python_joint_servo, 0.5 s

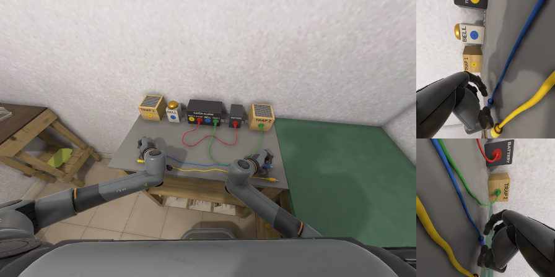R joints -3 28 -45 110 -46 -102 43, 418 -277 866, -11 -75 -65, 95 -26 15, 11, tips 17 27 108, 26 65 109, 6 44 75, -13 40 67. L joints 19 58 -64 111 -19 -89 58, 505 322 866, 12 75 -65, -99 2 -15, 11, tips 17 -27 108, 26 -65 109, 6 -43 75, -13 -40 67. Torso joints 700. Camera 125 0 1447, 62 -1 -79, -1 -100 0
right.servo_j([-0.050, 0.492, -0.781, 1.922, -0.797, -1.781, 0.754])
right.gripper.move(0.011)
right.move_thumb(0.017, 0.027, 0.108)
right.move_index(0.026, 0.065, 0.109)
right.move_middle(0.006, 0.044, 0.075)
right.move_ring(-0.013, 0.040, 0.067)
left.servo_j([0.334, 1.010, -1.111, 1.945, -0.340, -1.550, 1.016])
left.gripper.move(0.011)
left.move_thumb(0.017, -0.027, 0.108)
left.move_index(0.026, -0.065, 0.109)
left.move_middle(0.006, -0.043, 0.075)
left.move_ring(-0.013, -0.040, 0.067)
torso.move(0.700)

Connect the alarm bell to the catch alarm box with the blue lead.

right.servo_j([-0.056, 0.489, -0.784, 1.889, -0.800, -1.757, 0.780])
right.move_index(0.026, 0.066, 0.109)
left.servo_j([0.333, 0.995, -1.123, 1.911, -0.352, -1.531, 1.031])
left.move_thumb(0.018, -0.026, 0.108)
left.move_index(0.026, -0.066, 0.109)
